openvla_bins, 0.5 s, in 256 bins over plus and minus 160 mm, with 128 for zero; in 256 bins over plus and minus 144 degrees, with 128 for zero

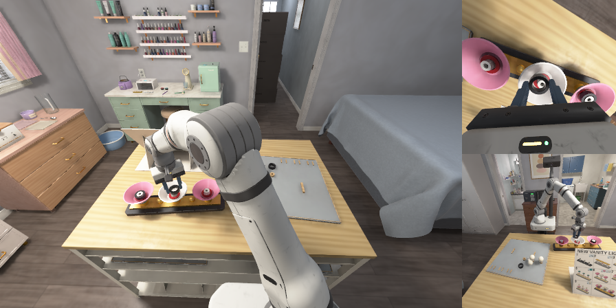R -235 140 708, 1 77 63, -88 31 -37, 41. Base. Camera 1514, 0 -78 -63

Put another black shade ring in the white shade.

124 130 125 128 127 127 83 128 128 128
